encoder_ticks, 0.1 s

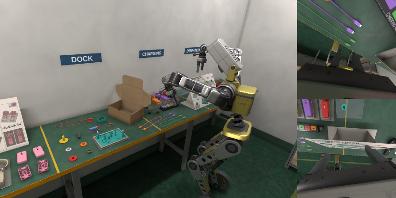R joints -14 130 29 97 -50 94 -156, 381 -342 1111, 0 0 -100, 0 -100 0, 110. L joints 108 18 -120 80 -42 86 56, 405 79 903, -49 -7 -87, 14 -99 0, 31. Torso joints 344. Base. Camera -134 1325 1507, 50 -77 -40, -83 -56 5
1893,3523,2379,3157,1475,3121,275,110,3273,2258,679,2956,1569,3025,2680,31,344,0,0,2048

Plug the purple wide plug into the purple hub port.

1893,3523,2379,3157,1475,3121,275,110,3260,2302,667,2969,1598,2971,2770,31,344,0,0,2048
